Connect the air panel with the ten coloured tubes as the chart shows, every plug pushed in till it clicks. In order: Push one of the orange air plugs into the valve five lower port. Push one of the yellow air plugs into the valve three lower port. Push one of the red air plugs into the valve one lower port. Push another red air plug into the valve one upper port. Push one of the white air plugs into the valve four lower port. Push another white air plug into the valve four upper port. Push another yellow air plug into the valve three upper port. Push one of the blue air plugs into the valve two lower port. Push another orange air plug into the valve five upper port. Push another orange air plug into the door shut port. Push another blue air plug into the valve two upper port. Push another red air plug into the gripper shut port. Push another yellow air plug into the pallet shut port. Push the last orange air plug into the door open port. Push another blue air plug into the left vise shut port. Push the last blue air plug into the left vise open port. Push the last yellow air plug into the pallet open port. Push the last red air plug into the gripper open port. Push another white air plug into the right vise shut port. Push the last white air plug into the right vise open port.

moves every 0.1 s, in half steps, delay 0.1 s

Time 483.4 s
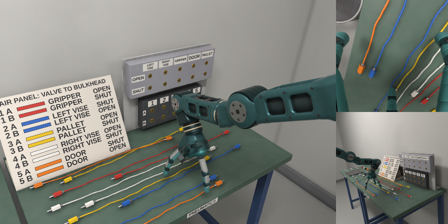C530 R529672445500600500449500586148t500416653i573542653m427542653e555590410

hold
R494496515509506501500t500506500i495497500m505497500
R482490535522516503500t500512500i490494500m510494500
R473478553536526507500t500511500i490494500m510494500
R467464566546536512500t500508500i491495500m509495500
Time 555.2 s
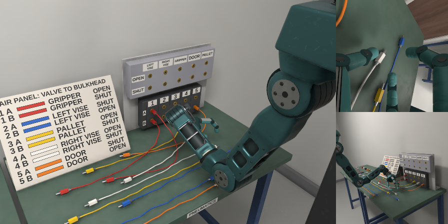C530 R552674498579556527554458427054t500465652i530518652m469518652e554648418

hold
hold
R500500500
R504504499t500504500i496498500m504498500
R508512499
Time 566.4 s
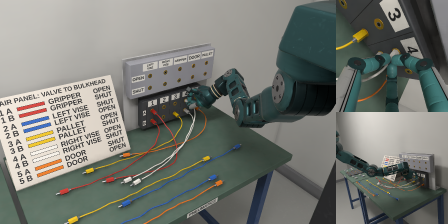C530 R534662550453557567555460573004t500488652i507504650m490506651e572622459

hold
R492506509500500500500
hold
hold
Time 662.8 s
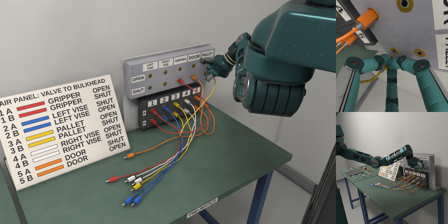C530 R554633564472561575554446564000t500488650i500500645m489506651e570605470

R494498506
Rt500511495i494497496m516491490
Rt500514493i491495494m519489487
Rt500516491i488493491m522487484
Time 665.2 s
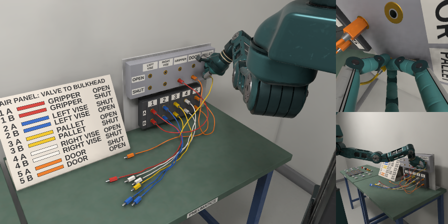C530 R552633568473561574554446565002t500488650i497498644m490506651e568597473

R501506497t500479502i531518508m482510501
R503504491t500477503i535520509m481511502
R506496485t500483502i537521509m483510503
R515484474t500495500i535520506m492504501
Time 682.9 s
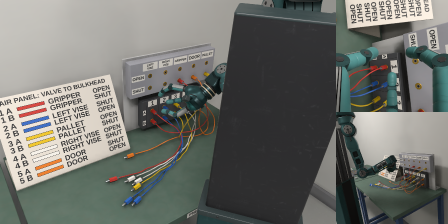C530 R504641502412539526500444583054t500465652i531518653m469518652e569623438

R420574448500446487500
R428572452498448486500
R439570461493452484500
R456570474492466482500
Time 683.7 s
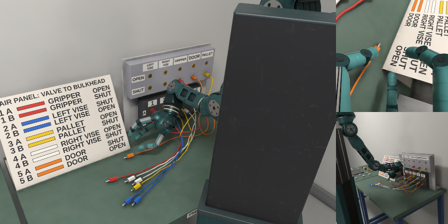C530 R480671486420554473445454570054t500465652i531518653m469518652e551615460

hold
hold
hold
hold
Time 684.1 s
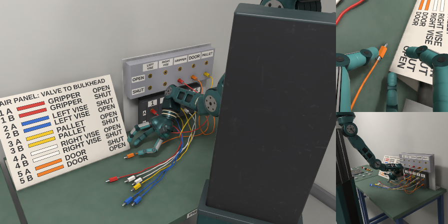C530 R480676485422556472443456570054t500465652i531518653m469518652e549613462

hold
R502500499
R503500497
hold
hold
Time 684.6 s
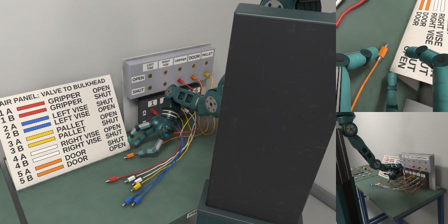C530 R480676485422556472443456570054t500465652i531518653m469518652e549613461

hold
R492508496t500504500i496497500m504498500
R486516490500498500500
R484520489497498499500t500504500i495497500m504498500
R486518488t500504500i495497500m504498500
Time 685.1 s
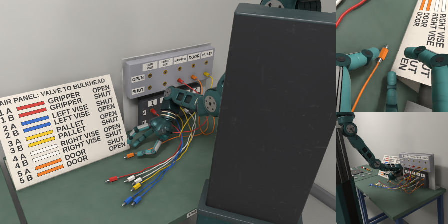C530 R479677484422556472443456569048t500468652i528516653m472516652e548613462

R486518490t500504500i496497500m504498500
R489516493500498500500t500504500i495497500m504498500
R494514496t500504500i495497500m504498500
R497512497t500504500i495497500m504498500
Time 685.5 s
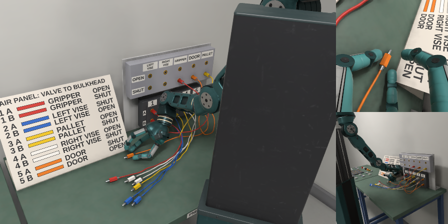C530 R476681482422556470442457569037t500473652i522513653m476514652e545611464

R497510499t500504500i495497500m504498500
R497510499t500503501i495497500m504498500
R500512500t500503501i495497500m504498500
R500514500t500502501i495497499m503498500
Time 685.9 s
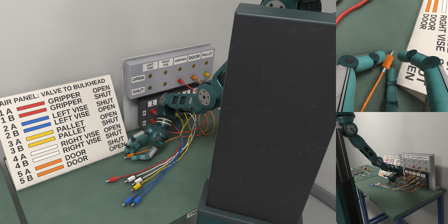C530 R475683481422556470442457569024t500480651i516509653m481511652e543609466

R500516500t500502501i495497500m503498501
R499518498t500497501i495497500m498501501
Rt500506497i489494493m509495495
Rt500515492i479488484m521488487
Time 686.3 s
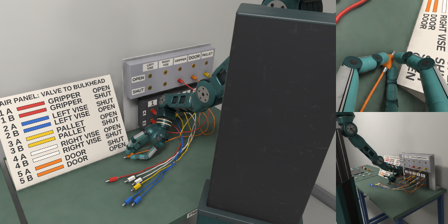C530 R475683482422555470442456569014t500484651i511506653m485509652e542608468

Rt500522487i474485477m529483479
Ri478487481
Ri478487481m527485480
hold
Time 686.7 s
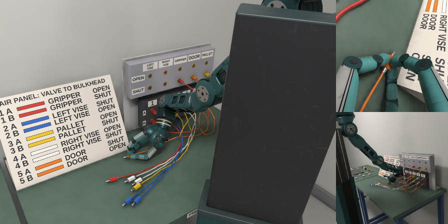C530 R475684482422555470443456569005t500486650i504502648m488507650e542607468

hold
hold
R511492503
R521466506501502496500
R530440509502506499500t500518489i483490485
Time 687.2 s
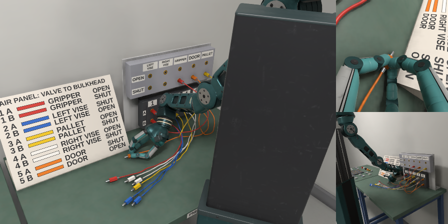C530 R476682482423556470442457569000t500488649i500500645m489506650e543609466

R537426511505512503500
R543430509506518504500
R544442511508524506500
R542450512508528506500
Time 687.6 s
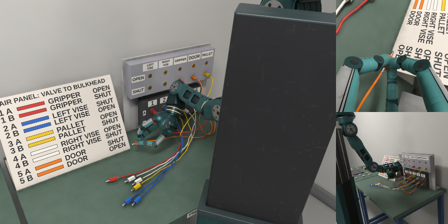C530 R484668485420556480450454573000t500488649i500500645m489506650e554617455

R542450507508530504500
R553438508508538506500
R571420512513550506500
R583406515515558506500
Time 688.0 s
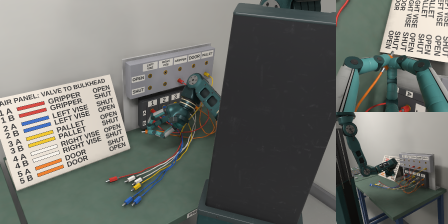C530 R494656487416554505471447580000t500488649i500500645m489506650e564622442

R585402516514558504500
R583404521512556504500
R581406528513556506500
R578414544513554506500
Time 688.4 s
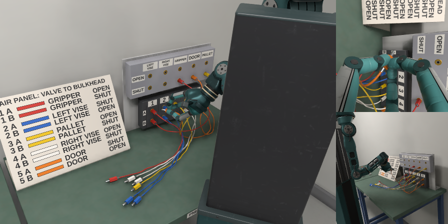C530 R512636492425550543505439579000t500488649i500500645m489506650e572623425

R575420562512552504500
R567432581511548503500
R559446598509542501500
R552456609506538500500t500515491i488493490m522487484
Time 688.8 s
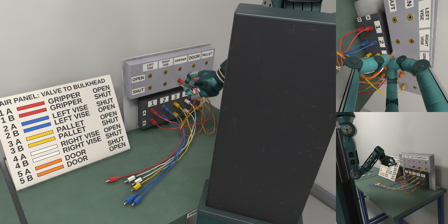C530 R527620507444543571533433567000t500488649i499500644m489506650e572623424

R547460613504536499500t500511494i492496494m517490488
R545462613503536495500t500512493i491495493m518489487
R545462612502534493500t500515492i488493491m521488485
R535478602499530492500t500517490i486492488m524486481
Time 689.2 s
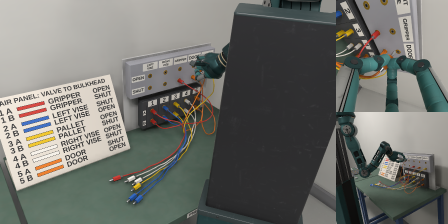C530 R538612531465543584547431555000t500488649i500500645m489506650e570622443

R522502587492522490500t500518489i484491487m525486480
R505528566491512490500
R491548543491504490500
R485548526491498492500
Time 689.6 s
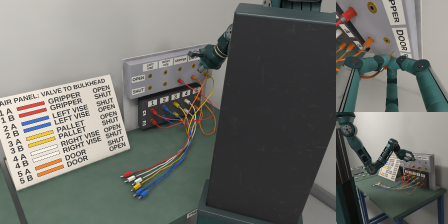C530 R543614548479548585550431552000t500488649i499500645m489506650e569618458

R485530518492498494500
R489514512495498497500
Rt500513493i491495493m518489487
Rt500511494i492496494m517490488
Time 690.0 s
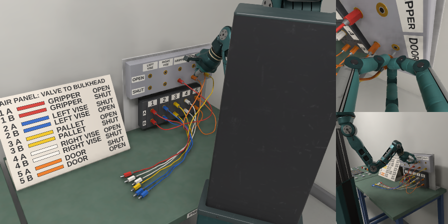C530 R540620551480553582547432556000t500488649i499500645m489506650e567617461

hold
R499500498
hold
R499500503495500497500
R498500507489502493500
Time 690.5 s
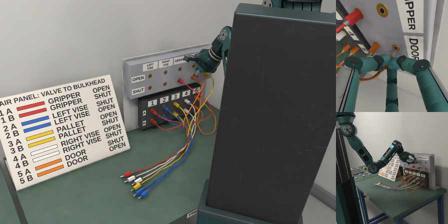C530 R540620551480553582547432556000t500488649i500500645m489506650e567617461

R496500508489502491500
R497500505
R499500503
R500500500
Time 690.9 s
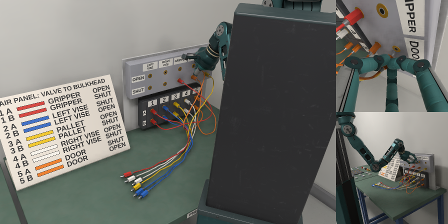C530 R540620552483559579545433560000t500488649i500500645m489506650e565615465

hold
hold
hold
hold
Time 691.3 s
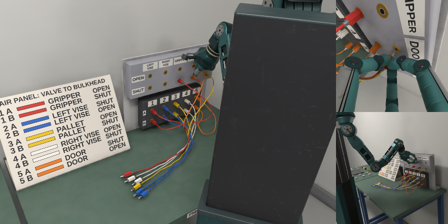C530 R540620552483559579545433559000t500488649i500500645m489506650e565614465

hold
hold
R500500500499500498500
R496500501503504484500
R492500502509508470500
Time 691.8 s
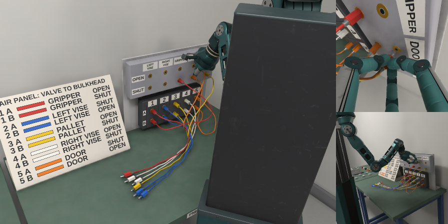C530 R540620552483559579544433560000t500488649i500500645m489506650e565614465

R488500502512510465500t500513493i491495493m518489487
R490500501511508469500t500511494i492495494m517490488
R492500502506504481500
R497500503
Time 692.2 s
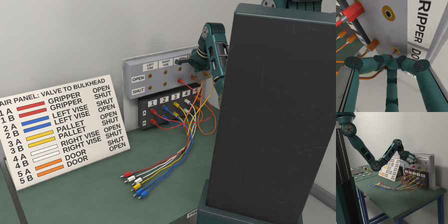C530 R538620553501556583531421553000t500488649i500500645m489506650e560614464

R497500509
R496500512
R494500508
Rt500514493i489494492m520489486
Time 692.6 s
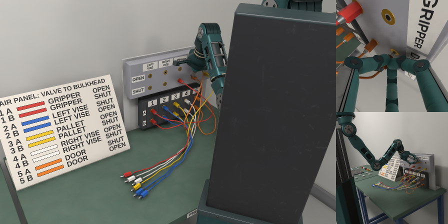C530 R537621554503555584529420552000t500488649i500500645m489506650e558614465

Rt500516491i487492489m522487483
Rt500519489i484491486m525486480
R497500505t500519488
R494500508m526485479
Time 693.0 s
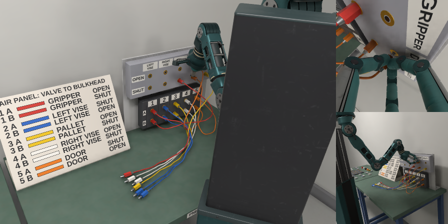C530 R537621554503555583529420552000t500488649i499500645m489506650e558614465

R491500511i484491485
R490500514
R490500514
R489500516
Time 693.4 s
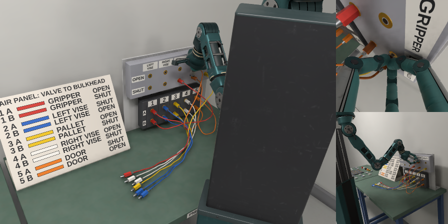C530 R537621555503555583529420552001t500488649i499499644m489506650e558613466

R487502519
R486502521
R486502521
R485504524i487493489
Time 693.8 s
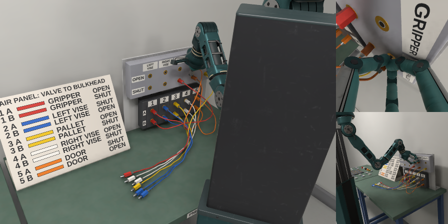C530 R536620556504555583529420552003t500487649i497498642m489506650e557612467

R485504524i493496495
Ri499499502
hold
hold
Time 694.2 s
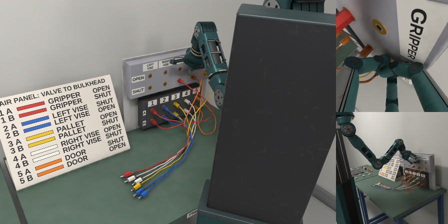C530 R535621557504555583529420552010t500488649i487492633m489506650e556612468

hold
R492502515
R496502508t500514493i507504508m519489486
R501502502t500502499i520512515m505497496
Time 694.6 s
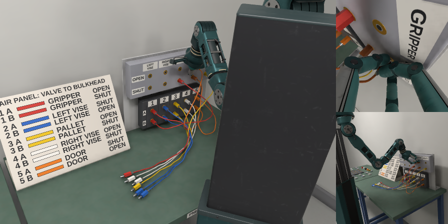C530 R535621557504556583529420553010t500487650i487492634m489506650e556612469

R504502494503496503500t500493502i529517518m495503501
R514504485507484508500t500492503i531518518m493504502
R523506480510470511500t500493502i530517513
R525506479512466511500t500497501i526515509m496502502
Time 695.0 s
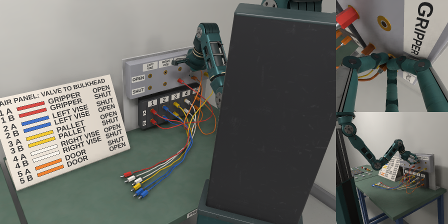C530 R536621555498554584528420552009t500482651i504502646m485508651e559614465

R523508480511472509500i518510505m499501501
R514506485506484506500i499500500
Rt500501500i491495498
hold
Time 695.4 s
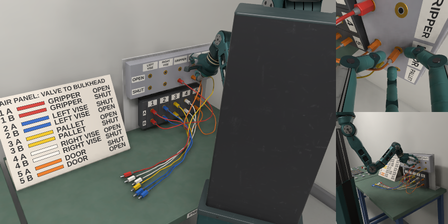C530 R540622551478547586524417551033t500479653i528516655m482510653e566618458

R500500500i494497498
Rt500503500i496498499m503498500
R501500502t500505500i495497499m505497499
Rt500505500m505497500
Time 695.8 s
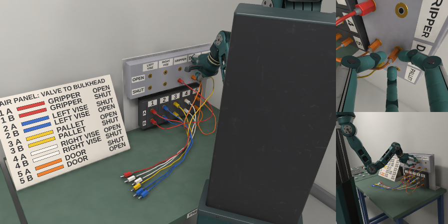C530 R540622551478547586524418551023t500481652i518510653m483510653e566618457

R499500503t500505500i496498500m505497500
Rt500504500i496498500m504498500
R497500505i496498500
R494500508t500503498i496498498m505497497
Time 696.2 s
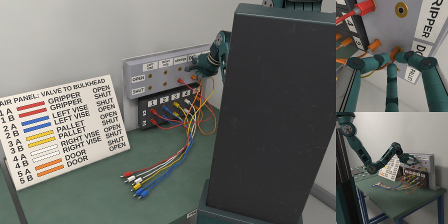C530 R540622552478547586524418551011t500487653i513508652m489507653e566618458

R493498511t500505497i495497497m507496496
R490498514502500499500
R489498516t500506498i496498498m507496497
R485498520
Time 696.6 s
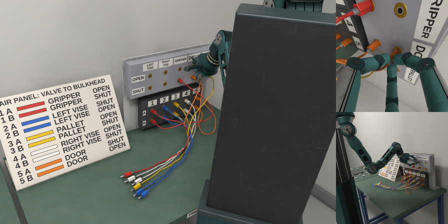C530 R540622552479547586524418551007t500487652i509505651m490506652e566617459

R484500522
R484500522
R484500522
R481500525
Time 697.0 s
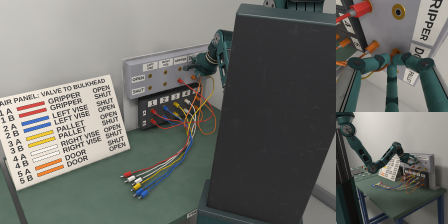C530 R539622553479547586524418551006t500487652i508505650m490506652e565617460

hold
hold
R487500519i498499499
R492500513t500499499i504502500m501499498
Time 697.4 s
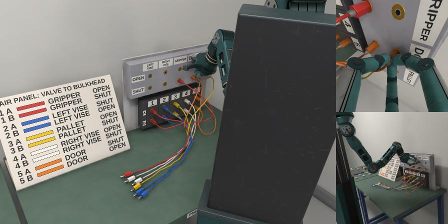C530 R539622553480548585524418552006t500487652i508505650m489506652e565617460

R493500511t500487500i514508502m489506500
R496500506t500480501i521512503m481511501
R504502494t500480501i518510502m481511501
R515498480t500489500m488507500
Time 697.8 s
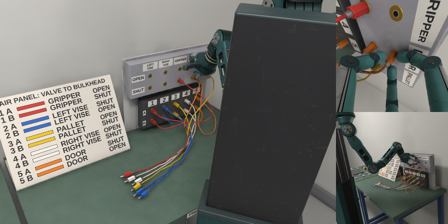C530 R538622554478547586524417551030t500475652i520511652m481511652e565617460

R527486462505502503500i508505501m496503500
R537476446508500506500i503502500
R526474426507492508500t500501500i501500500
R507478413507482508500
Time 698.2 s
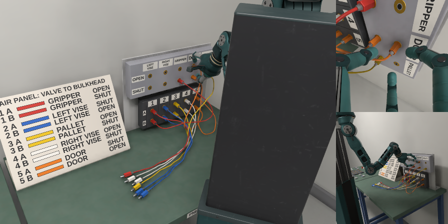C530 R543619547478544587525416548054t500464652i531518653m469518653e568619453

R480488399508468510500
R458496390508456512500
R449498384507452515500
R448498385504452518500
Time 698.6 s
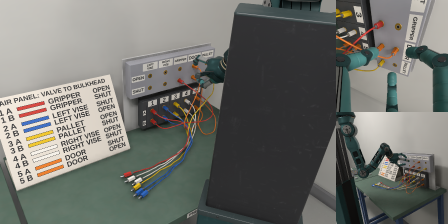C530 R539616526457537582521415549054t500466652i531518652m470518653e571623438

R446502385501452521500
R446508387498454520500
R447518389496456514500
R448532391494458508500
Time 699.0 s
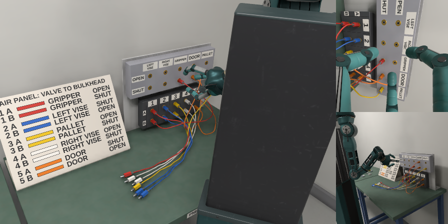C530 R527616502428528564515417554054t500466652i531518652m470518653e571623421

R449550397496456499500
R454564404495454491500
R456574411494452487500
R457578413491452486500
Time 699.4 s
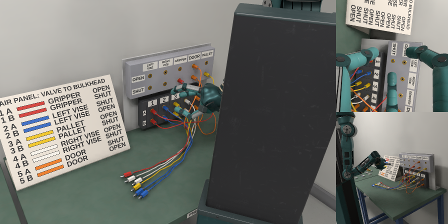C530 R515626479412529537498419559054t500466652i531518652m470518653e574621409

R458580415489450487500
R458580415488448489500
R458580415486446490500
R458580417484444490500
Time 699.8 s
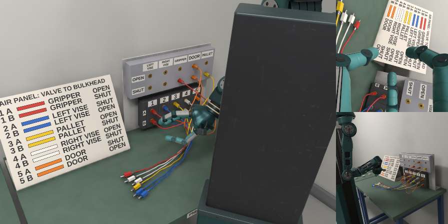C530 R506643460408538502470425558054t500466652i531518652m470518653e579621410

R461580424484446489500
R462578435483450487500
R471576455486460483500
R481572475490470482500
